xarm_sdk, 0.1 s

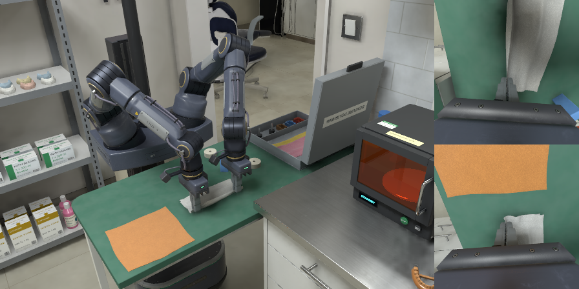R 555 -99 20, 0 0 -100, -100 0 0, 3. L 549 64 20, 0 0 -100, -100 -1 0, 2. Base. Camera 1481 -551 804, -76 45 -48, 54 84 -6
right.set_servo_cartesian([555.1, -99.4, 20.3, -179.8, -0.1, -89.8])
right.set_gripper_position(20)
left.set_servo_cartesian([549.0, 64.3, 19.9, -180.0, -0.1, -89.6])
left.set_gripper_position(18)
base.move(0.0, 0.0, 0.0)

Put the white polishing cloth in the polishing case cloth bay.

right.set_servo_cartesian([549.8, -99.2, 36.5, -179.9, -0.1, -89.8])
right.set_gripper_position(44)
left.set_servo_cartesian([542.8, 63.9, 36.1, -180.0, -0.2, -89.6])
left.set_gripper_position(37)
base.move(0.1, 0.0, 0.0)
